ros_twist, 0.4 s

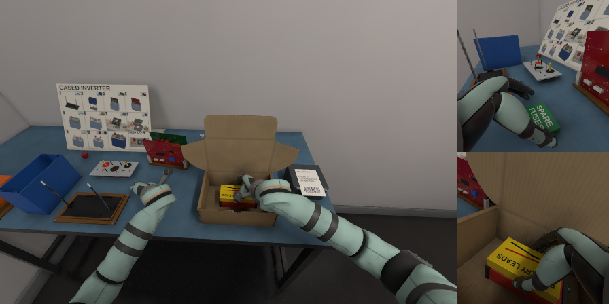R 507 0 56, 5 47 -88, 100 -1 5, 51, tips 13 8 105, 17 71 105, 4 72 105. L 541 324 29, 67 8 -74, 1 -99 -10, 74, tips 12 4 105, 18 -83 106, 3 -83 106. Base. Camera 150 5 569, 74 4 -67, 5 -100 -1

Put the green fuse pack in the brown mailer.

right_twist: {linear: {x: 0.000, y: 0.000, z: 0.000}, angular: {x: 0.00, y: 0.00, z: 0.00}}
right_gripper: {position: 0.036}
right_thumb: {thumb_x: 0.000, thumb_y: 0.000, thumb_z: 0.000}
right_index: {index_x: 0.000, index_y: 0.000, index_z: 0.000}
right_middle: {middle_x: 0.000, middle_y: 0.000, middle_z: 0.000}
left_twist: {linear: {x: 0.007, y: 0.001, z: -0.030}, angular: {x: 0.00, y: 0.00, z: 0.00}}
left_gripper: {position: 0.074}
left_thumb: {thumb_x: 0.000, thumb_y: 0.000, thumb_z: 0.000}
left_index: {index_x: 0.000, index_y: 0.000, index_z: 0.000}
left_middle: {middle_x: 0.000, middle_y: 0.000, middle_z: 0.000}
cmd_vel: {linear: {x: 0.000, y: 0.000}, angular: {z: 0.000}}
